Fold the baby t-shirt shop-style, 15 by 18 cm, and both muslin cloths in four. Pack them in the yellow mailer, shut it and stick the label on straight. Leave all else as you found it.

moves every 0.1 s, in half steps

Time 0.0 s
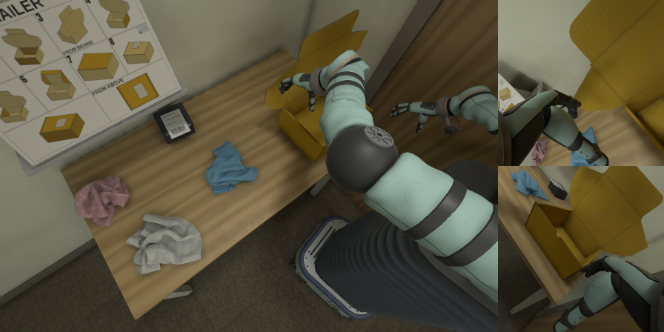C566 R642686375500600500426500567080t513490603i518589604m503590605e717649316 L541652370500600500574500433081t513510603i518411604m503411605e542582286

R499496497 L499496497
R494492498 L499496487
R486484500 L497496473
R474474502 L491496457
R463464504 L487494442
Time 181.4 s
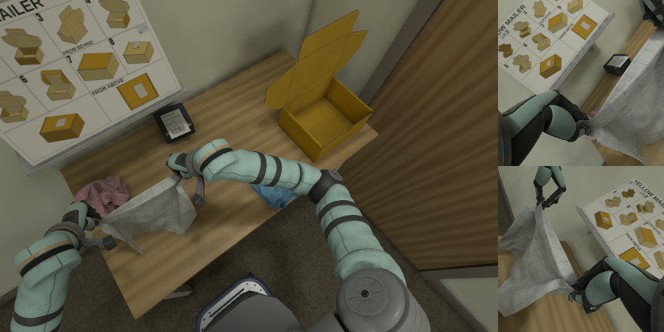C566 R463661313493600504412492547000t513530605i518541605m504543607e553652301 L414661284497600508542508410000t510467604i518460605m503458605e406656197

R501496498 L498494496
R501486498e507476505 L498484496e497482498
R504472498e515448510 L499470497e496464495
R504458498e516432509 L499456497e498450496
R504448498502500501500e513426509 L501448496e498446496
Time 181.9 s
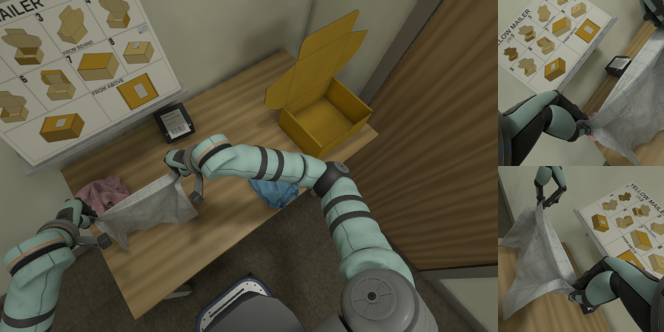C566 R463655313493600504412491547000t513530605i518541605m504543607e555642303 L414655284497600508542509410000t510467604i518460605m503458605e406650197

R504446498e510428507 L501448496e499446497
R504454498e507436505 L498454496e499450497
R503460499e505444503 L497458498e501454496
R501462498e504448501 L497462498e501456496
R503464499e503450499 L498464499e502458494
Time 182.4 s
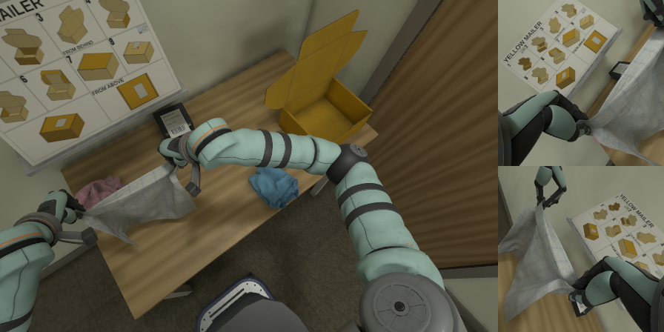C566 R463643313492600505412491546000t513530605i518541605m504543607e557625305 L414643283497600508542509410000t510467604i518460605m503458605e406636196

R503464499e504448501 L499462497e501458496
R504464498e503448502 L499462494e501458496
R502462497e503446502 L498462496e499458497
R501466498e503448502 L497466498e501458496
R503476499e504456501 L497476498e500464493
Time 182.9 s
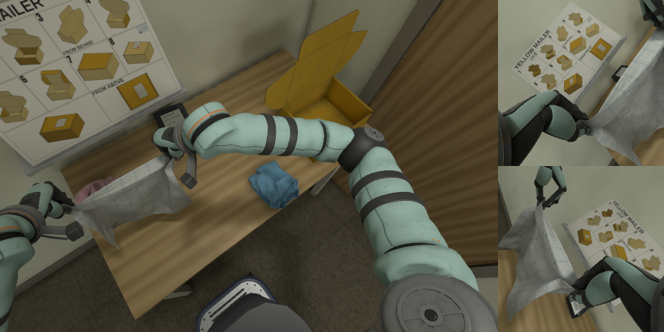C566 R463633313492600505412491547000t513530605i518541605m504543607e558610305 L414633284497600508542509410000t510467604i518460605m503458605e406624195

Re504474501
hold
hold
L499496497
hold
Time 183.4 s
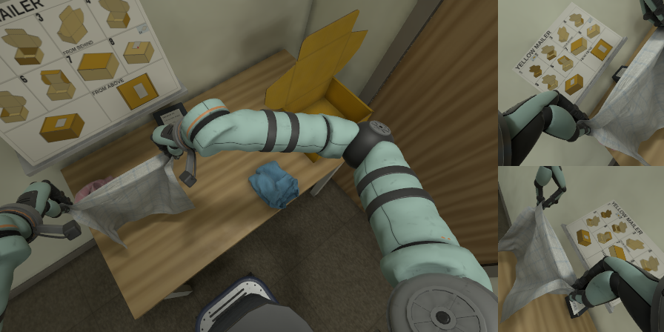C566 R463631313492600505412491547000t513530605i518541605m504543607e559607305 L414631284497600508542508410000t510467604i518460605m503458605e406622195

hold
hold
hold
L498496496
R501498498499502497500
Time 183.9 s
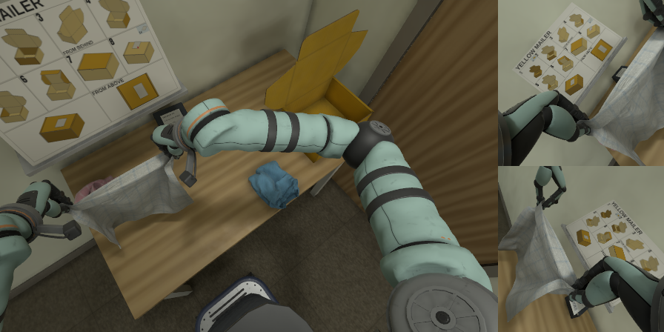C566 R463631313492600505412491547000t513530605i518541605m504543607e559607305 L414631284497600508542508410000t510467604i518460605m503458605e406622195

R499498502 L497498501
R493500507500504500500 L496500502
R486502512500506500500 L495500507499502502500
R483502515500508500500 L496502509
R482504519501510498500 L496502512
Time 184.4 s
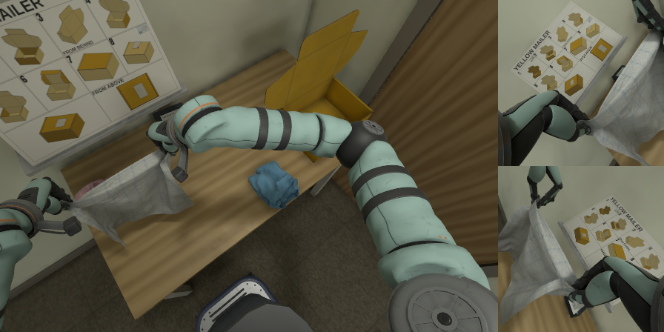C566 R460632316493600504414492550000t513530605i518541605m504543607e556607306 L414632285497600507541508409000t510467604i518460605m503458605e406621196

R480504518501508498500 L496502512502500501500
R484502513500506500500 L497502508
R490500508500506500500 L499500504
R495498504 L502498501
L501498498499500502500
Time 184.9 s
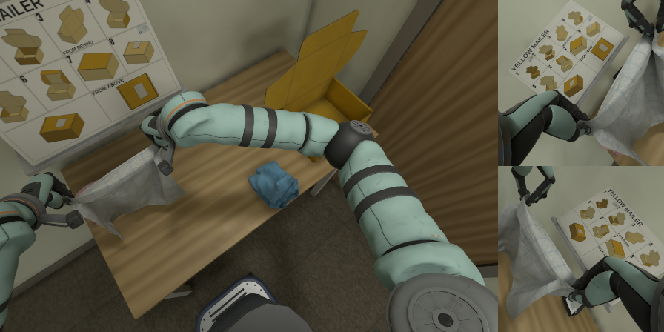C566 R456633320494600504417493555000t513530605i518541605m504543607e551607305 L413633288496600508541509409000t510467604i518460605m503458605e407621197

hold
hold
hold
B500497500
B500486500
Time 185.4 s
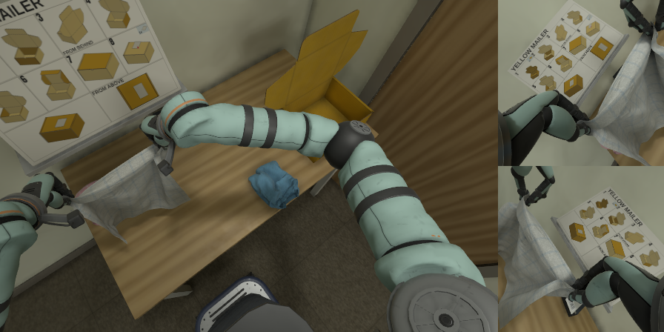C566 R456633320494600505417492555000t513530605i518541605m504543607e551607306 L413633288496600507541508409000t510467604i518460605m503458605e407621198

B500470500
B500457500
B500450500
B500450500
B500458500
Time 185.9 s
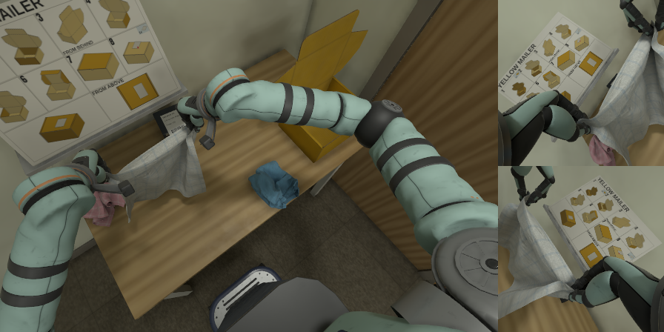C566 R472633333494600504417492555000t513530605i518541605m504543607e570607319 L429633301496600507541508409000t510467604i518460605m503458605e426621212

B500471500
hold
hold
hold
hold
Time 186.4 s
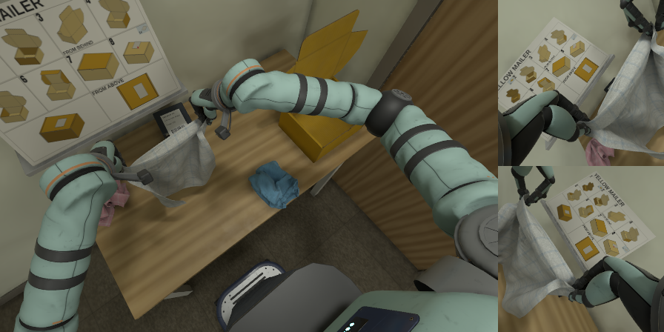C566 R479633338494600505417492555000t513530605i518541605m504543607e574607323 L436633306496600507541508409000t510467604i518460605m503458605e430621215

hold
hold
hold
hold
hold
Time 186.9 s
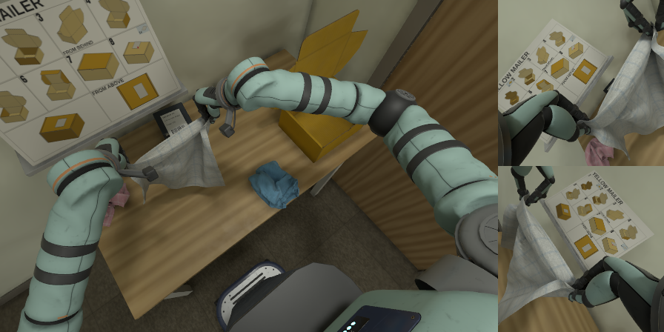C566 R481633339493600504417492555000t513530605i518541605m504543607e575607324 L438633307495600507541508409000t510467604i518460605m503458605e431621216

hold
hold
R498498503 L498498503
R496500512 L496498512
R492502519501500503500 L492500519502500501500
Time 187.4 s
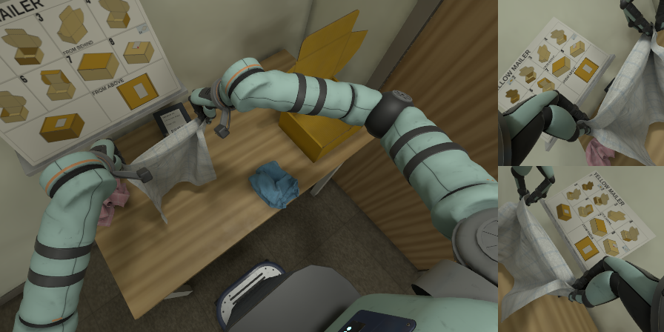C566 R479633339494600505417492555000t513530605i518541605m504543607e574607323 L436633307496600507541508409000t510467604i518460605m503458605e431621216

R485502521 L485502521
R482502519502502501500 L481504521
R480502518 L479504520503500499500
R479502520503502502500 L480502518504500501500
R481500521 L482502519
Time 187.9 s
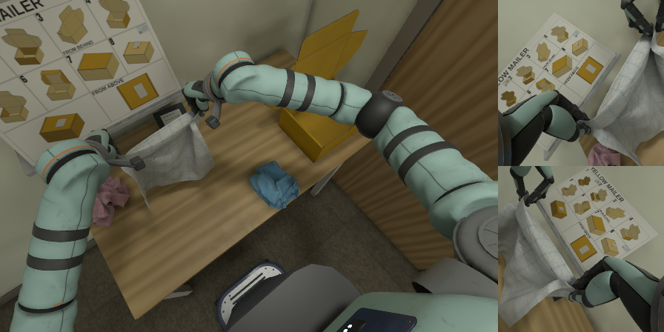C566 R473635346492600506418491556000t513530605i518541605m504543607e569607323 L430635314496599509541510409000t510467604i518460605m503458605e431619219

R484500520 L484502520
R484502520502500504500 L484502523503500502500
R482502522 L482502522
R482502522502502501500 L484502520503500499500
R482502522502502501500 L481502521
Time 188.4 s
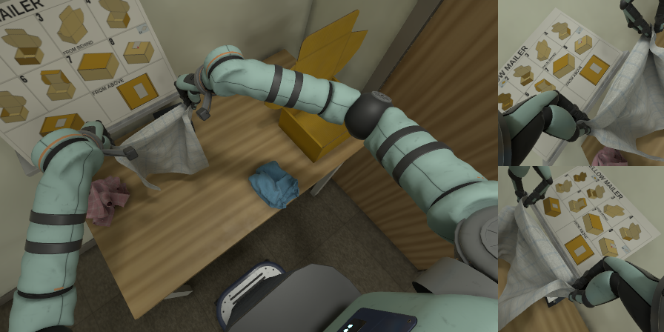C566 R469636352491599506418489556000t513530605i518541605m504543607e563607322 L426636320495599510541512410000t510467604i518461605m503458605e432616223

R482502519 L481502521504500501500
R482502519503502502500 L484502520
R484500520 L485500519
R489500516 L487500515
R492500511501500503500 L490500510502498501500
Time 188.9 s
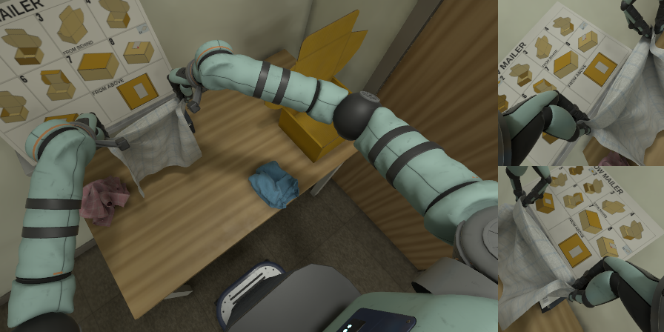C566 R463638358490599508419487557000t513530605i518541605m504543607e557606321 L420638326495599512541513410000t510467604i518461605m503458605e434613227

L497498505
hold
hold
hold
R499496497
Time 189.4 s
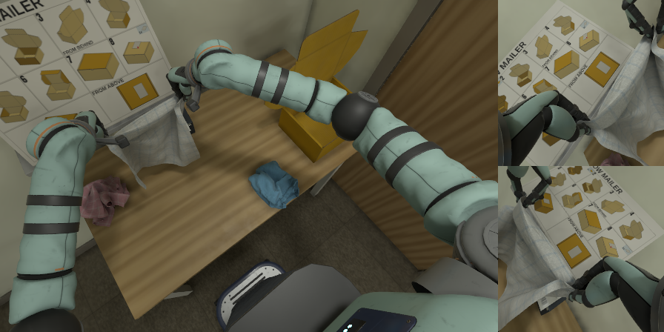C566 R462638359489599508419486557000t513530605i518541605m504543607e557606321 L419638327494599513541514410000t510467604i518461605m503458605e434612228

hold
hold
hold
hold
hold
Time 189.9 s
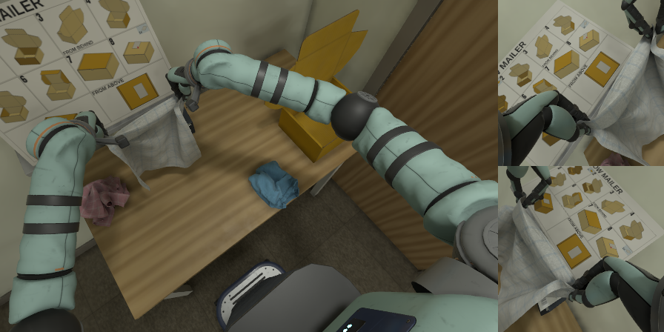C566 R462638359489599508419486557000t513530605i518541605m504543607e556606321 L419638327494599513541514410000t510467604i518461605m503458605e434612228

hold
R504496498 L502496497
hold
hold
hold
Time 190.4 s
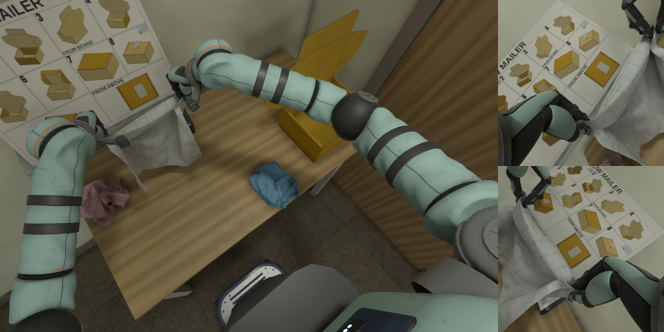C566 R462638359489599508419486557000t513530605i518541605m504543607e557606321 L419638327494599513542514410000t510467604i518461605m503458605e434612228

hold
hold
hold
hold
hold
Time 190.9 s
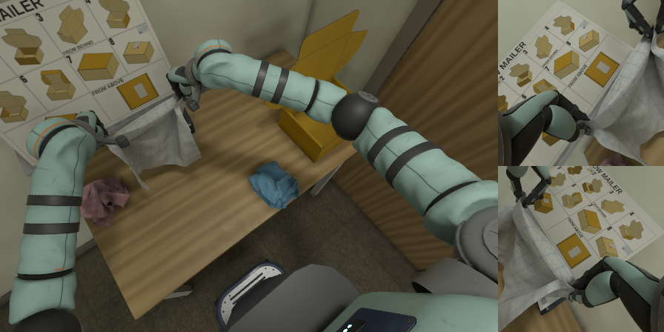C566 R462638359489599508419486557000t513530605i518541605m504543607e557606321 L419638327494599513542514410000t510467604i518461605m503458605e434612228

hold
hold
hold
hold
hold
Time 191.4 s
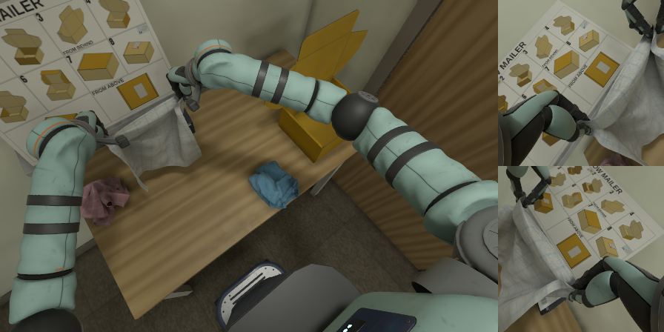C566 R462638359489599508419486557000t513530605i518541605m504543607e557606321 L419638327494599513542514410000t510467604i518461605m503458605e434612228

hold
hold
hold
hold
hold
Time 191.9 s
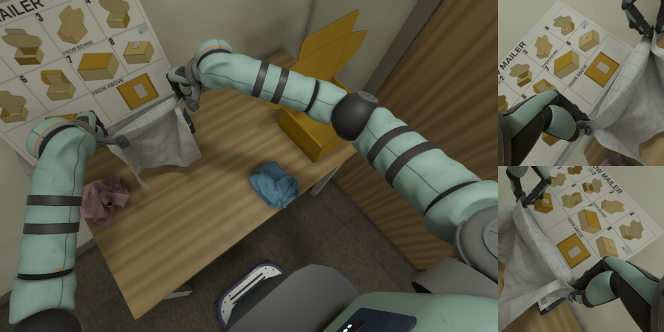C566 R462638359489599508419486557000t513530605i518541605m504543607e557606321 L419638327494599513542514410000t510467604i518461605m503458605e434612228

hold
hold
hold
hold
hold
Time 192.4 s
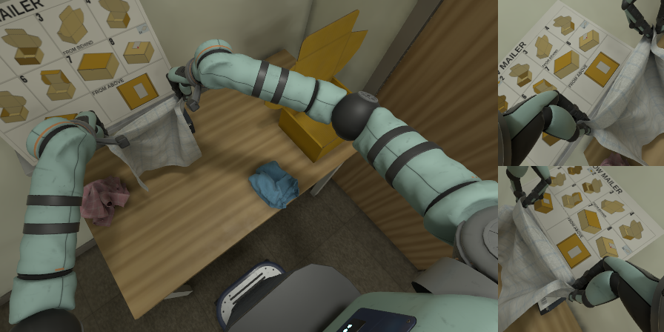C566 R462638359489599508419486557000t513530605i518541605m504543607e557606321 L419638327494599513542514410000t510467604i518461605m503458605e434612228

hold
hold
hold
hold
hold
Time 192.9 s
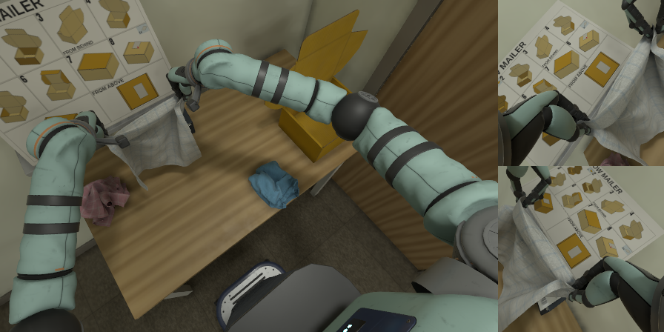C566 R462638359489599508419486557000t513530605i518541605m504543607e557606321 L419638327494599513542514410000t510467604i518461605m503458605e434612228

L502496497
R502494497e496502502 Le498502503
Re496508502
Re495512504 L501496498e498510506
Re495510504 Le498512506
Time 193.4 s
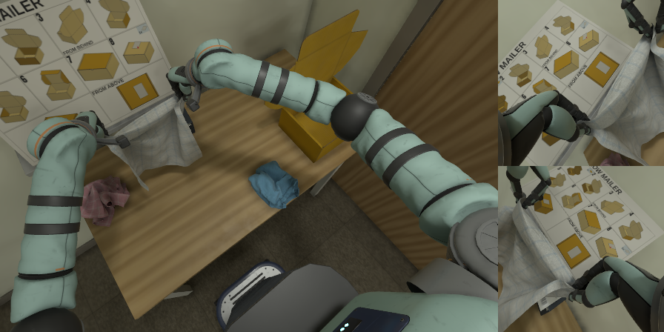C566 R462638359489599508419486557000t513530605i518541605m504543607e557607321 L420638328494599513541514410000t510467604i518461605m503458605e433614228

Re497512505 Le495514507
Re495514507 L502492497e495516507
Re495518507 Le494520508
Re494520508 Le494522508
Re494522508 Le495522511
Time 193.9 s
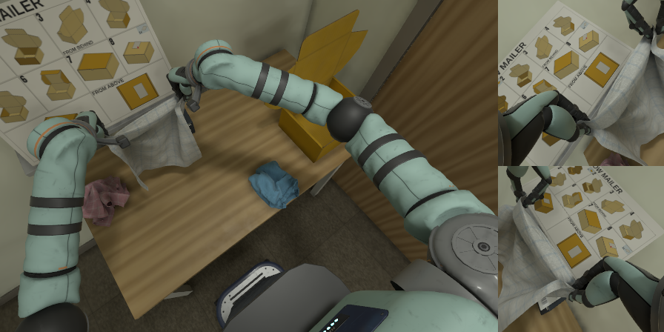C566 R462638359489599508419486557000t513530605i518541605m504543607e557612323 L420638327494599513541514410000t510467604i518461605m503458605e432619230

R501492498e492520509 Le495522511
Re493520510 Le494522513
Re493522510 Le494524513
Re492522509 Le494524513
Re492520509 Le494522513
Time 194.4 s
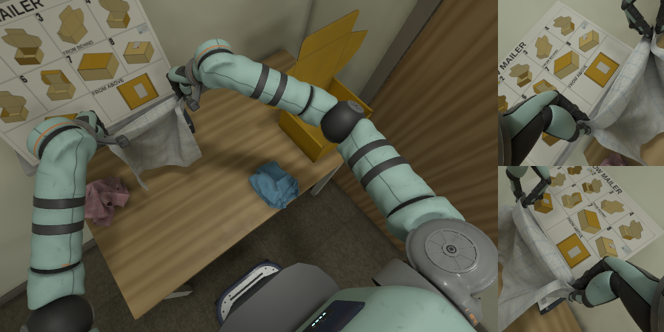C566 R462638359489599508419486557000t513530605i518541605m504543607e556618326 L420638328494599513541514410000t510467604i518461605m503458605e430626232

Re492520509 Le494520513
Re492520509 Le494520513
Re492520509 Le494520513
Re490520510 Le493522514
Re490522510 Le493522514
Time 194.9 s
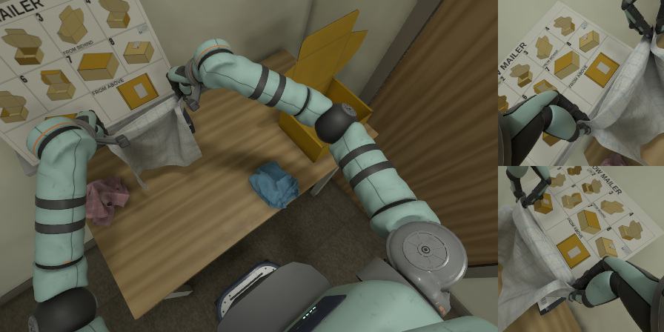C566 R462638359489599508419486557000t513530605i518541605m504543607e554624329 L420638327494599513541514410000t510467604i518461605m503458605e427632235

R501498498e490520510 Le494520513
Re493514507 L499496497e495516511
Re492512504 Le499512509
Re493510503 L502500497e498510506
Le499508504
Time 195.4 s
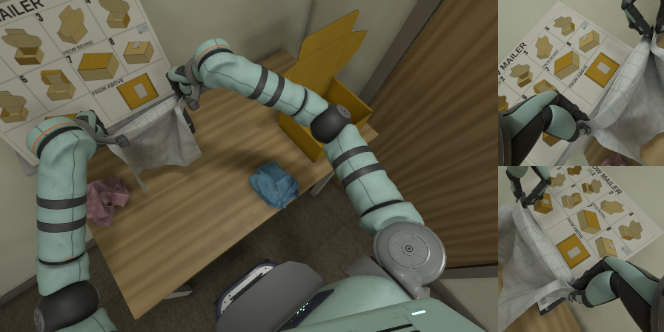C566 R462637359489599508419486557000t513530605i518541605m504543607e553628331 L420638328494599513541514410000t510467604i518461605m503458605e426637238

R502500497
hold
hold
hold
hold
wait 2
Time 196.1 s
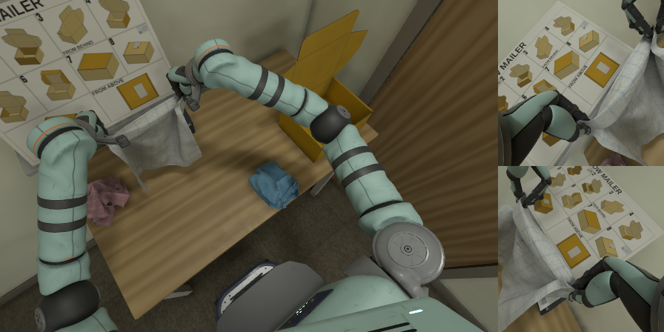C566 R462638359489599508419486557000t513530605i518541605m504543607e553628331 L420638328494599513541514410000t510467604i518461605m503458605e426637238

R507498490 L507498490
R514498480 L514498480
R522500472499500497500 L522498469498500499500
R528500463 L526498462
R529500462 L527500461498500499500
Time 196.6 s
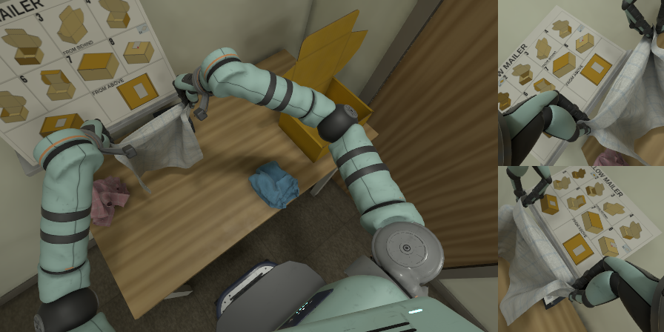C566 R467638354490599508419487557000t513530605i518541605m504543607e557629332 L424638322495599512542513410000t510467604i518461605m503458605e424640236

R528500463497500498500 L527500461
R528502463 L526502462497502498500
R528502463 L526502462
R528502463498500496500 L526502462496500499500
R528502463 L526502462
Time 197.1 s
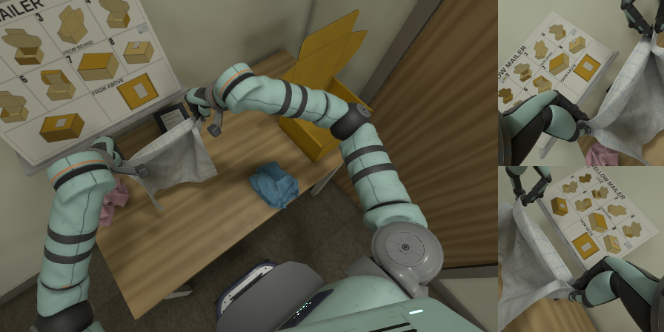C566 R475639344491599507419489557000t513530605i518541605m504543607e565629334 L431639312495599510541511410000t510467604i518461605m503458605e422643231

R526502462 L528502463497500498500
R528504463497500498500 L526502462497500498500
R527504465 L525504464497500498500
R527504465 L525504464e492504490
R525504464498500496500 L525504464497500498500e492502490
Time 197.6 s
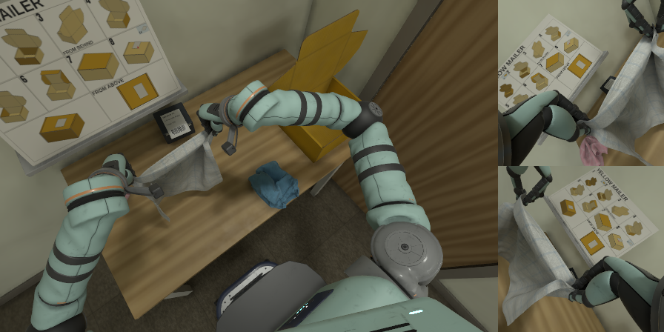C566 R482641335493600505419491557000t513530605i518541605m504543607e571628334 L439641303497600509541509409000t510467604i518460605m503458605e419644227

R525504464 L525504464e489498488
R525504464 L523504463496500499500e488494486
R525506464498500499500 L526506462
R527504465498502496500 L525504464
R524506466 L525504464497502498500
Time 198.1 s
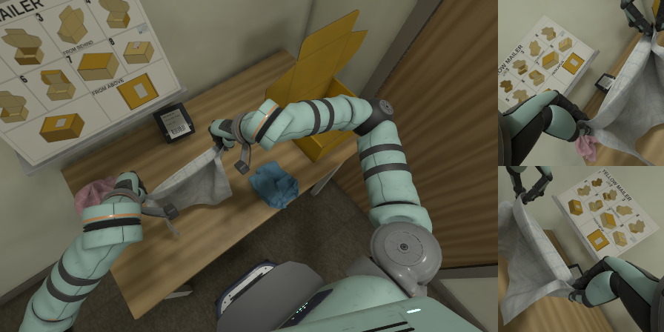C566 R489643325495600504419493558000t513530605i518541605m504543607e576626335 L446643293497600506542507409000t510467604i518460605m503458605e415641223

R524506466497500498500 L522506464
R524508466e511502498 L522508464497502498500
R524510466498500496500e510504500 L524510466497502498500i496525484
R524514466498500496500 L524512466497502498500
R524516466498500496500 L524516466496504499500e495504489
